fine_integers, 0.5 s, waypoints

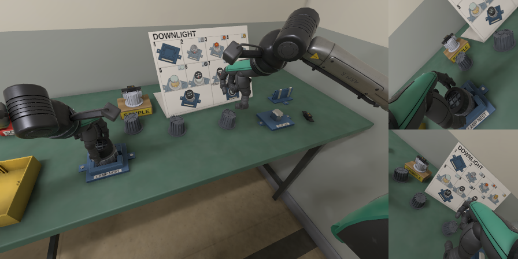R 480 -281 1021, 3 -1 -100, 100 1 3, 37, tips 15 11 112, 15 82 112, 6 44 74, -10 40 66, -21 39 59. L 515 79 921, -1 -1 -100, -99 16 1, 71, tips 15 -4 124, 24 -90 126, 6 -90 126, -10 -40 66, -21 -39 60. Base. Camera 143 -31 1285, 67 -29 -69, -36 -93 5
47960,-28072,102129,21897,22140,264,3657,1499,1137,11163,1502,8221,11245,601,4367,7413,-956,4020,6569,-2131,3900,5949,51543,7856,92117,20271,-23854,38,7104,1510,-374,12448,2376,-8975,12578,613,-8981,12564,-989,-4040,6574,-2106,-3935,5955,0,0,0

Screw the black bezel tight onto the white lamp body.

47971,-28144,102096,21902,22146,271,3711,1506,1166,11128,1510,8239,11318,603,4368,7423,-955,4022,6527,-2111,3901,5919,51635,7833,92155,29976,-9217,-2,7085,1522,-298,12446,2355,-8998,12579,615,-9006,12562,-996,-4044,6520,-2158,-3931,5992,1,7,-2
